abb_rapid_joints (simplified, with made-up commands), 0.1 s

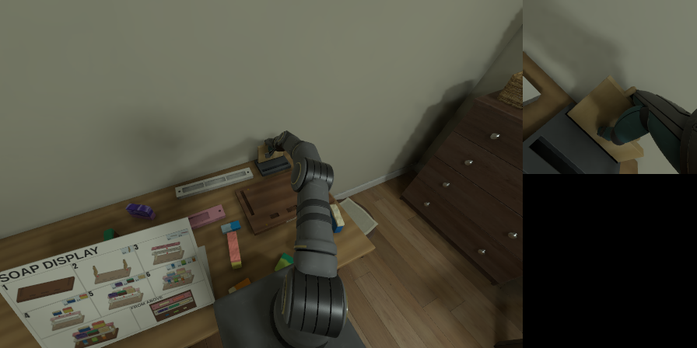R joints 34 73 20 48 14 21 -45, 688 -218 41, 15 0 -99, 99 -1 15, 7, tips 13 28 104, 20 47 105, 5 48 105. Torso joints 584. Base. Camera 12 125 735, 61 -28 -74, -41 -91 0
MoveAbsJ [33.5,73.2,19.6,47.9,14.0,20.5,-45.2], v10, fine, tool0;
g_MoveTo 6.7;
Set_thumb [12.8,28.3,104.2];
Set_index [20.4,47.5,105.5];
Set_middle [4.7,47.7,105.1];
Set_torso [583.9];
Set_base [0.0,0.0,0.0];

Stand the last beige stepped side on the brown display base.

MoveAbsJ [28.2,67.7,10.4,49.8,14.0,22.4,-32.8], v400, fine, tool0;
g_MoveTo 0.0;
Set_thumb [14.9,47.6,97.0];
Set_index [18.1,37.1,101.4];
Set_middle [4.3,38.2,100.3];
Set_base [-0.1,0.0,0.0];
